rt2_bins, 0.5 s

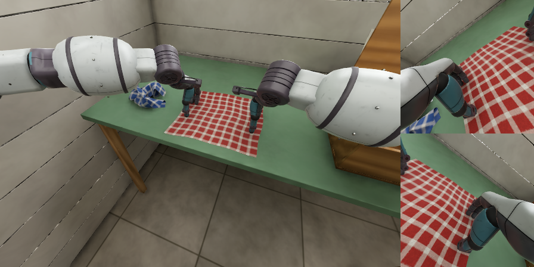R 773 -34 20, 1 0 -100, 100 -3 1, 80, tips 21 7 153, 30 107 154, 6 108 154. L 783 231 20, 0 0 -100, -100 4 0, 72, tips 21 -10 153, 30 -102 154, 5 -103 154. Base. Camera 250 24 441, 66 21 -72, 30 -95 0

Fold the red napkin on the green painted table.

0 128 128 128 128 128 128 132 128 130 128 128 122 128 128 123 128 128 128 128 128 128 128 177 129 115 126 128 138 127 128 136 127 128 128 128
